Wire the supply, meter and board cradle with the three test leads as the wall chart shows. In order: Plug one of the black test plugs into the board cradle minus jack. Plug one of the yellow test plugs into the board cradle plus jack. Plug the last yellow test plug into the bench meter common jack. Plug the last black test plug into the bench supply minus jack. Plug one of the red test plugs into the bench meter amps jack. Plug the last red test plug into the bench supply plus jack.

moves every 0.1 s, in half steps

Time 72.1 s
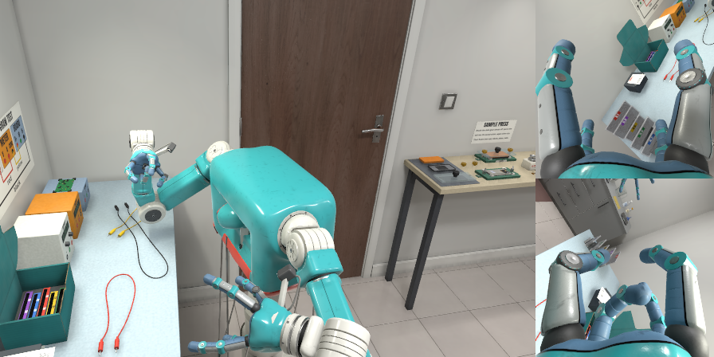C527 R426632498531516406413465465047t500470623i531500623m500531623r517500579e406692564 L487627380412515545543486589126t500573623i573500623m500427623r427500623e555681387

Rt500531491
Rt500535477
Rt500534469
Rt500525471
Rt500515480
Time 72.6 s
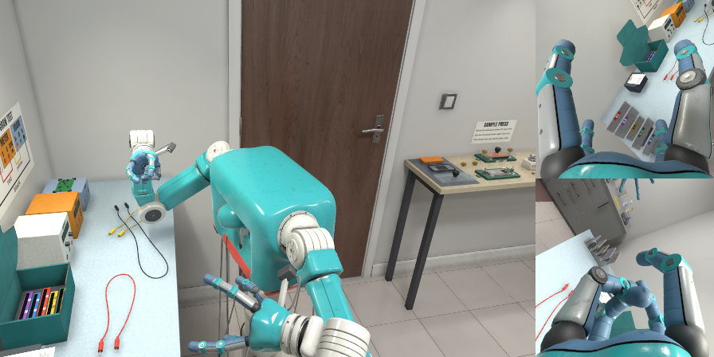C527 R426632498531516406413465465002t500511604i527500623m500527623r518500576e406692564 L487627380412515545543486589126t500573623i573500623m500427623r427500623e555681387

hold
hold
R496504512510502496500t500511483
R488512526520506495500
R481518538530510491500t500507488
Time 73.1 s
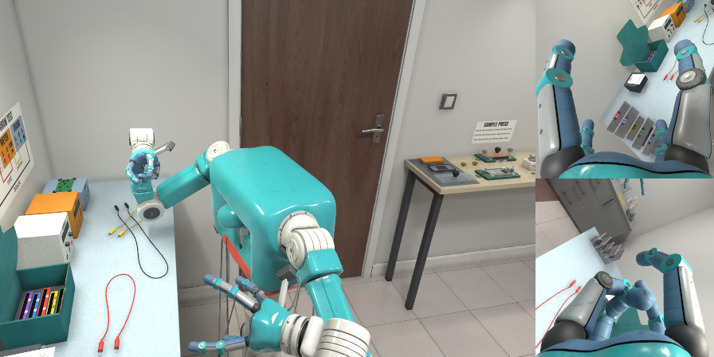C527 R425633500529522407412469465000t500517596i527500623m500527623r518500574e404690567 L487627380412515545543486589126t500573623i573500623m500427623r427500623e555681387

R478524544537512487500
R475528548542514488500
R472528550547518492500e466440579
R474526549547524497500e467422603
R476526550547526500500e477412603
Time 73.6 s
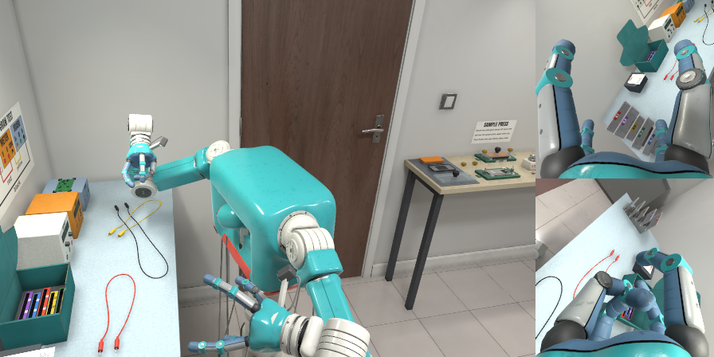C527 R417642513518556419404491472000t500517597i527500623m500527623r519500574e396676586 L486627380412515545543486589126t500573623i573500623m500427623r427500623e555681387

R477526547546528502500e486412593
R478526544544528503500e497406579
R476528545544530503500e505408574
R474530549541534505500e514414569
R473532552536538509500e518430557
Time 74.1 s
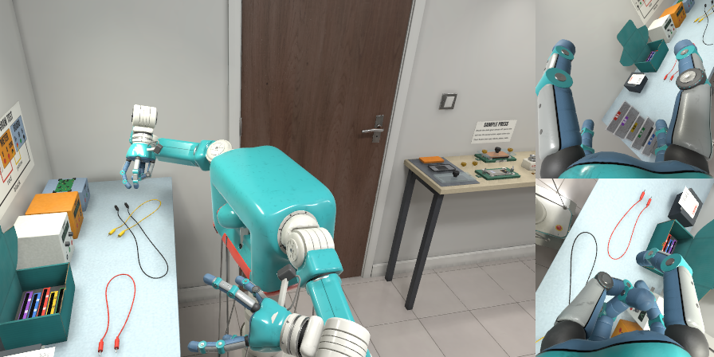C527 R410652527496585448400495498000t500517596i527500623m500527623r519500574e396651608 L486627380412515545543486589126t500573623i573500623m500427623r427500623e555681387

R472536554534540510500e521438550
R467538558530542510500e526448547
R465540561525544510500e524472544
R463546570519548507500e531488551
R458552577512552504500
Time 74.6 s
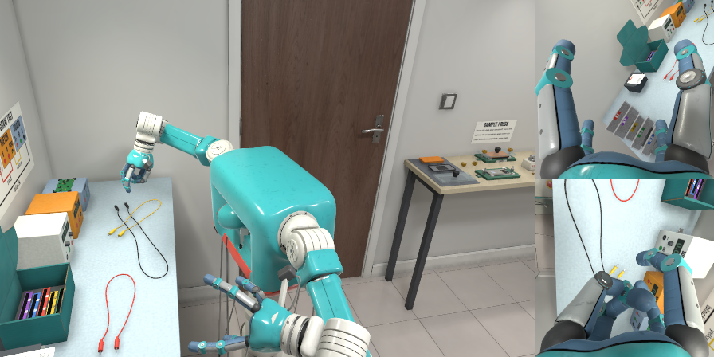C527 R400664545474594478408483536000t500517597i527500623m500527623r519500573e403640622 L486627380412515545543486589126t500573623i573500623m500427623r427500623e555681387

R456554581505552501500
R454556582498552497500
R454554582495550491500
R452554583494550490500e570472558
R452554583495550489500
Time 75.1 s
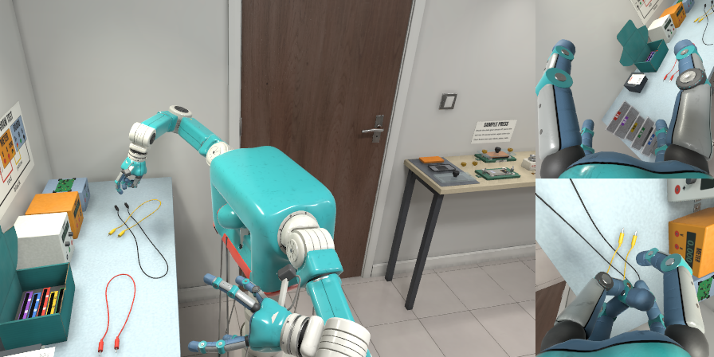C527 R387680568472596493436487575000t500517595i527500623m500527623r519500574e421636641 L487627380412515545543486589126t500573623i573500623m500427623r427500623e555681387

R453554580498552489500
R453554580505552492500
R455554579511552498500
R457552575515552502500
R459550572518550506500
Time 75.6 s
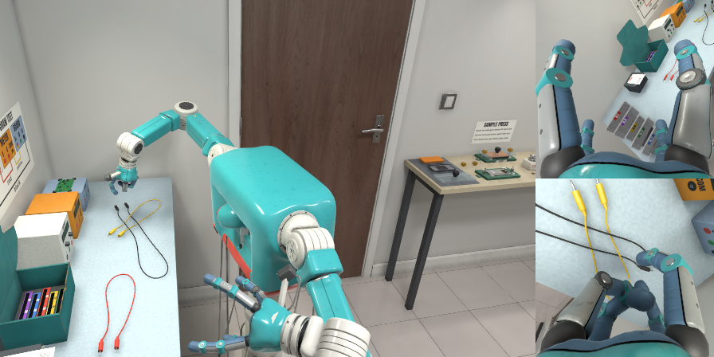C527 R375695590477597511479483596000t500517596i527500623m500527623r519500573e426635644 L487627380412515545543486589126t500573623i573500623m500427623r427500623e555681387

R462548568519546512500
R464544564520542518500
R471538555520536518500
R477532542517528516500
R481528523510518513500
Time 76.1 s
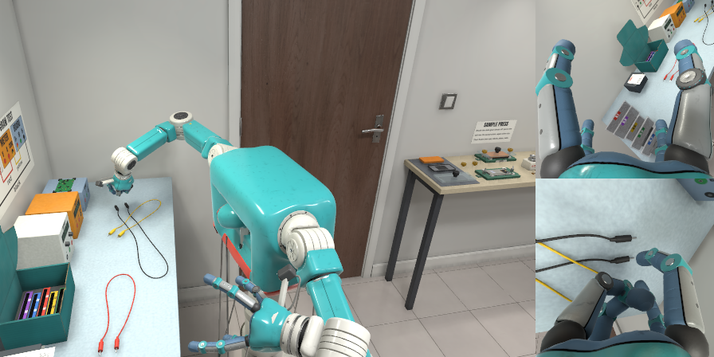C527 R366707607473589537518466592000t500517595i527500623m500527623r519500573e422645643 L487627380412515545543486589126t500573623i573500623m500427623r427500623e555681387

R488524507505510509500
R496512500
R500502500
hold
hold
